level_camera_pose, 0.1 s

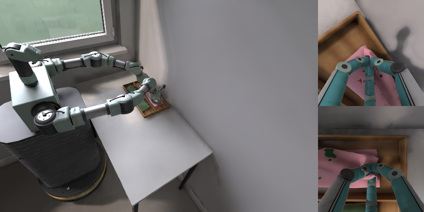R 102 969 940, 35 91 23, 9 21 -97, 0, tips 0 -5 147, 6 4 148, -8 7 148. L 6 967 1133, 44 85 28, 77 -52 38, 1, tips 0 8 147, 7 -6 147, -6 -7 146. Base. Camera 1788, 8 73 67, 99 -11 0
R526742485535591523509521403000t500500500i500500500m500500500 L501742533544585528577448538001t500500500i500500500m500500500 B500500500

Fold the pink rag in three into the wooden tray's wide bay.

R524739484533592522509520402011t500516491i482489487m520487486 L499738532541587526585453522002t500486493i483511489m515512490
